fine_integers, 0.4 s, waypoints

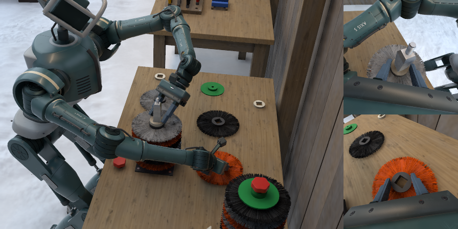R 653 -41 775, 20 72 -67, 96 -27 -1, 53. L 426 -82 961, -30 -69 -66, -92 38 2, 48. Base. Camera 849 -1239 1932, -24 75 -62, 94 33 3
65266,-4125,77458,-19858,-14970,-8813,5316,42616,-8176,96130,13193,-19597,5798,4796,0,0,0

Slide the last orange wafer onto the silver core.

65250,-4143,77454,-19857,-14971,-8812,4343,42619,-8177,96033,13208,-19605,5764,7323,-11,-24,-1
